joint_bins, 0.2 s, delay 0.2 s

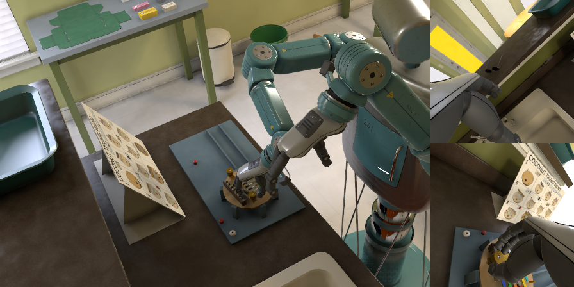R joints 108 13 -110 98 69 -92 125, 510 -79 114, 0 0 -100, 77 -63 0, 27, tips 15 26 124, 24 67 125, 6 68 125. L joints 127 20 -57 45 64 -108 20, 564 240 525, 0 0 -100, -100 0 0, 96, tips 15 12 123, 21 -106 124, 4 -106 125. Torso joints 353. Base. Camera 876 701 1137, -25 -69 -68, -89 44 -13

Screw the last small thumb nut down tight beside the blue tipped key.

131 153 122 138 121 186 51 72 128 128 128 128 128 128 128 128 128 127 129 128 130 128 128 129 255 128 128 128 128 128 128 128 128 128 129 128 128 128
